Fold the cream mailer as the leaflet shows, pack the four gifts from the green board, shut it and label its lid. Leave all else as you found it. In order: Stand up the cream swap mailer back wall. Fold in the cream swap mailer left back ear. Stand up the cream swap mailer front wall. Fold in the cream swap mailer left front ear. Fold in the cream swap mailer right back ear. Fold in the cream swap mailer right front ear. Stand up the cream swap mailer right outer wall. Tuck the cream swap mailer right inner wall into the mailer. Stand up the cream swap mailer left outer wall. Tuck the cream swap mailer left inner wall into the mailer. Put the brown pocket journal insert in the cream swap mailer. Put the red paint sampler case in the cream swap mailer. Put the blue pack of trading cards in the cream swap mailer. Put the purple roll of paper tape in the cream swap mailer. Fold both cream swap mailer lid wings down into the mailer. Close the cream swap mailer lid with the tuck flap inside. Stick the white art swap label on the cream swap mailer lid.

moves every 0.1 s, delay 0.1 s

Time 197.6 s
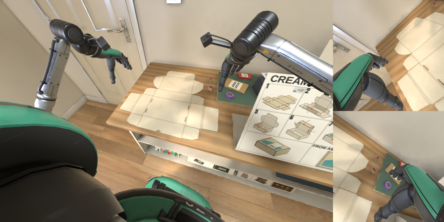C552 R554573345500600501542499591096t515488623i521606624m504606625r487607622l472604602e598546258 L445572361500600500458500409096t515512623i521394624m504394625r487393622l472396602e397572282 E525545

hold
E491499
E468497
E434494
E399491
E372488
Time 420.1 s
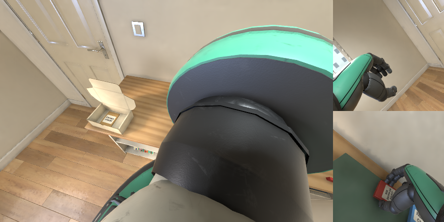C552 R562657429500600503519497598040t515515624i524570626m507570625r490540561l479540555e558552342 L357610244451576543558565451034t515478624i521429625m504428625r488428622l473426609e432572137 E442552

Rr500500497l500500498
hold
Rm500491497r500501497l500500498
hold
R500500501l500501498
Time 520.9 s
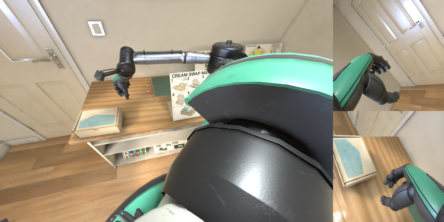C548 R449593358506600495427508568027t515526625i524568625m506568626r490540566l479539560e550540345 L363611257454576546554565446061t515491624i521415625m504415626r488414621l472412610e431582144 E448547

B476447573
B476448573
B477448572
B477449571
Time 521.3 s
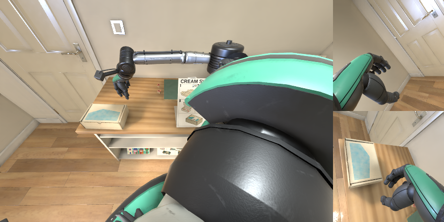C548 R449593358506600495427508568027t515526625i524568625m506568626r490540566l479539560e550540345 L363611257454576545554565446061t515491624i521415625m504415626r488414621l472412610e431582143 E448547

B477450569
B477452567
B478453566
B479454564
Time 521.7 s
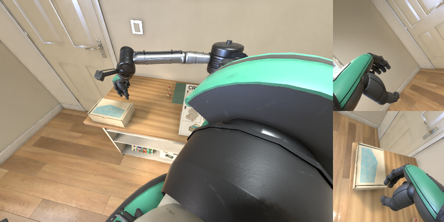C548 R449593358506600495427508568027t515526625i524568625m506568626r490540566l479539560e550540345 L363611256454576545554565446061t515491624i521415625m504415626r488414621l472412610e431582143 E448547

B479455562
B480458559
B481460556
B482462553
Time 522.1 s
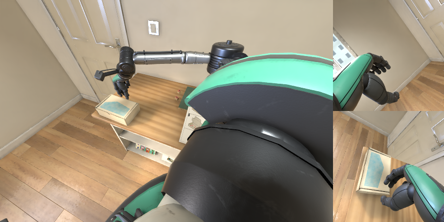C548 R449593358506600494427508568027t515526625i524568625m506568626r490540566l479539560e550540344 L363611256454576545554565446061t515491624i521415625m504415626r488414621l472412610e430582143 E448547

B483464550
B484467546
B486470542
B487473538
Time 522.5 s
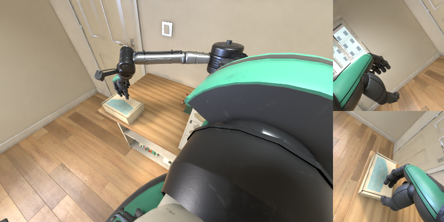C548 R449593358506600495427508568027t515526625i524568625m506568626r490540566l479539560e550540344 L363611256454576545554565446061t515491624i521415625m504415626r488414621l472412610e431582143 E448547

B488476535
B489478531
B490481526
B492485521
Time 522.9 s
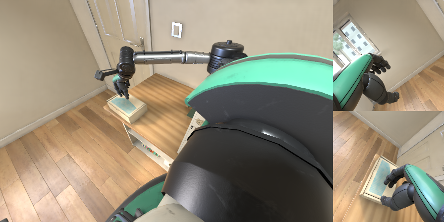C548 R449593358506600495427508568027t515526625i524568625m506568626r490540566l479539560e550540345 L363611256454576545554565446061t515491624i521415625m504415626r488414621l472412610e432582143 E448547

B494488517
B496491513
B497494509
hold
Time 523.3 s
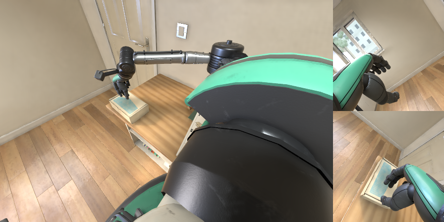C548 R449593358506600494427508568027t515526625i524568625m506568626r490540566l479539560e550540345 L363611256454576545554565446061t515491624i521415625m504415626r488414621l472412610e431582143 E448547

hold
hold
hold
hold
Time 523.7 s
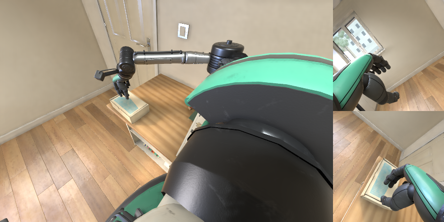C548 R449593358506600495427508568027t515526625i524568625m506568626r490540566l479539560e550540345 L363611256454576545554565446061t515491624i521415625m504415626r488414621l472412610e431582143 E448547

hold
R515501503499503500500
R530501506497506499500
R548502509495509499500
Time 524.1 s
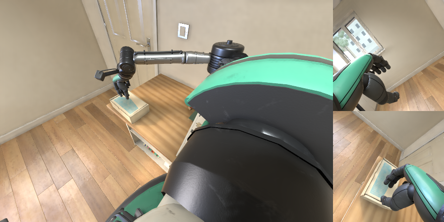C548 R453593359506600494429509570027t515526625i524568625m506568626r490540566l479539560e555539343 L363611256454576545554564446061t515491624i521415625m504415626r488414621l472412610e431582143 E448547

R557503511494511499500
R563504513493513499500
R563503513493513499500
R563503513493513498500
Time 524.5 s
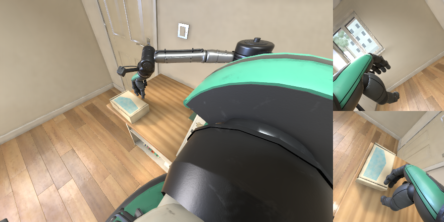C548 R479595364505598483443517580027t515526625i524568625m506568626r490540566l479539560e574534335 L363611256454576545554565446061t515491624i521415625m504415626r488414621l472412610e431582143 E448547

R563504512493512498500
R563504513493512498500
R563504513493513498500e530490469
R563504512493513498500
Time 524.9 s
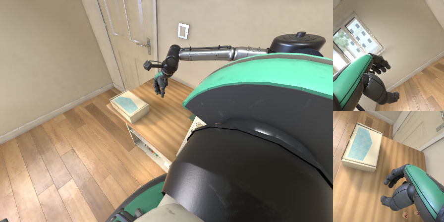C548 R504597368503596473458526587027t515526625i524568625m506568626r490540566l479539560e588528322 L363611256454576545554565446061t515491624i521415625m504415626r488414621l472412610e431582143 E448547

R563503512493513499500
R564504511493512499500
R564505509493513498500
R565506506493513498500
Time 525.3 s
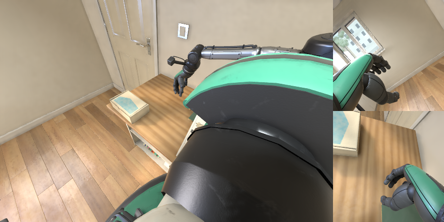C548 R530599372499593463474535590027t515526625i524568625m506568626r490540566l479539560e596524310 L363611256454576545554565446061t515491624i521415625m504415626r488414621l472412610e431582143 E448547

R564506504493513498500e512495476
R564507502493513498500e510498479
R564507500493514498500
R565508498493514498500
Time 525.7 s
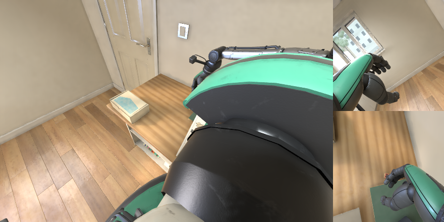C548 R552601373494590456490543589027t515526625i524568625m506568626r490540566l479539560e601522302 L363611256454576545554565446061t515491624i521415625m504415626r488414621l472412610e431581143 E448547

R565509496493514498500
R564509495493513498500
R564509496493513498500
R564509496493514498500e502506497
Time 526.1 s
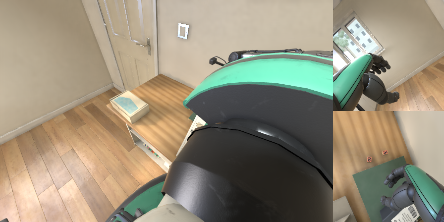C548 R578605371486585449507552585027t515526625i524568625m506568626r490540566l479539560e602522297 L363611256454576545554565446061t515491624i521415625m504415626r488414621l472412610e431582143 E448547

R563508496493514498500
R556507496494512498500
R548506496495510499500
R540506497496508499500
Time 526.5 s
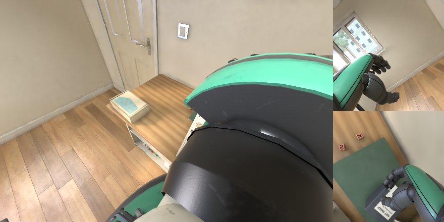C548 R602608369478580444523560577027t515526625i524568625m506568626r490540566l479539560e602525299 L363611256454576545554565446061t515491624i521415625m504415626r488414621l472412610e431582143 E448547

R536505497496507499500
R533504498496507498500
R529504498497506498500
R517503499498504499500
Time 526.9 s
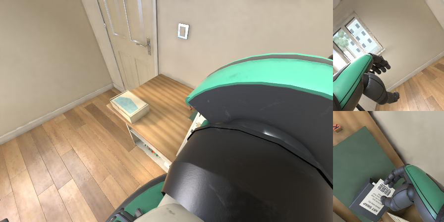C548 R616610368472577442532564570027t515526625i524568625m506568626r490540566l479539560e601528303 L363611256454576545554565446061t515491624i521415625m504415626r488414621l472412610e431582143 E448547

R506501499
hold
R500499500
hold
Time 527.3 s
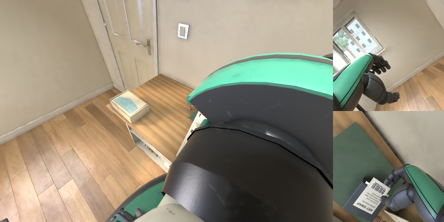C548 R619610368471576442534564569027t515526625i524568625m506568626r490540566l479539560e600529304 L363611256454576545554565446061t515491624i521415625m504415626r488414621l472412610e431582143 E448547

R501505500
R501516501
R501525501500501500500
R501529502
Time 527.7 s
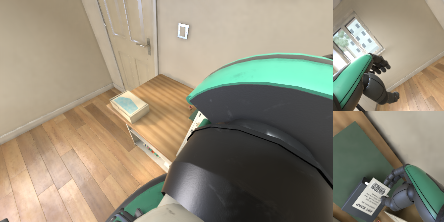C548 R619616368471576442534565568027t515526625i524568625m506568626r490540566l479539560e600531306 L363611256454576545554565446061t515491624i521415625m504415626r488414621l472412610e431582143 E448547

R502528501
R501525500
R499518496
R496510492
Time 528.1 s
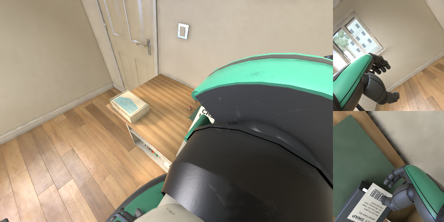C548 R619626368471576442534565568027t515526625i524568625m506568626r490540566l479539560e598536308 L363611256454576545554565446061t515491624i521415625m504415626r488414621l472412610e431582143 E448547

R496503491
hold
hold
hold
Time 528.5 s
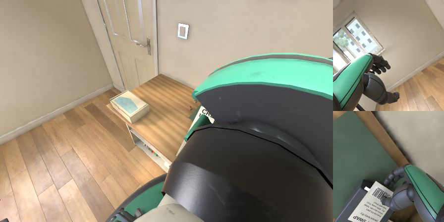C548 R618627366471577443534564568027t515526625i524568625m506568626r490540566l479539560e599535306 L363611257454576545554565446061t515491624i521415625m504415626r488414621l472412610e431582143 E448547

Rt500505500i500497500m500496500
Rt500507500i500495500m500494500
Ri500495500
Rt500506500i500494500m500494500
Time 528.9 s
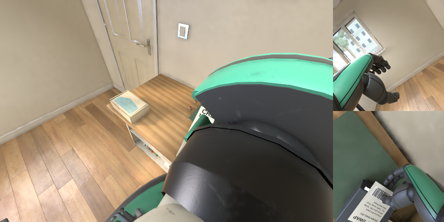C548 R618627366471577442534564568016t515532625i524564626m506563626r490540566l479539560e599535306 L363611256454576545554565446061t515491624i521415625m504415626r488414621l472412610e431582143 E448547

Rt500505500i500495500m500494500
Rt500505500i500494500m500494500
Rt500505500i500494500m500494500
Rt500506500i500494500m500494500
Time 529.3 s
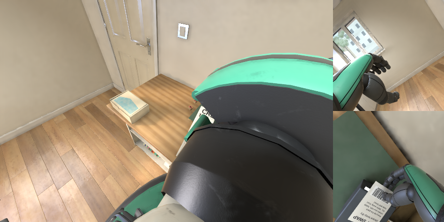C548 R618627366471576442534564568005t515536625i524557626m506556626r490540566l479539560e599535306 L363611256454576545554565446061t515491624i521415625m504415626r488414621l472412610e431582143 E448547

Rt500500499i500494499m500498499
Rt501504498i499498499m500497498
Rt501509496i499496498m499496497r500500498l500500499
Rt502514495i499496498m499495497r500500497l501500497
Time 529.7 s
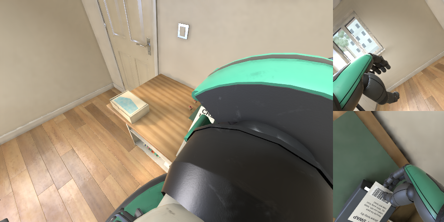C548 R618627366471576442534564568002t515537624i524555625m506554625r491540565l479539559e599535306 L363611256454576545554565446061t515491624i521415625m504415626r488414621l472412610e431582143 E448547

Rt502514496
Rm500495498r500500497
Rr500500497l501500498
Rt501512496i498495498l500500498
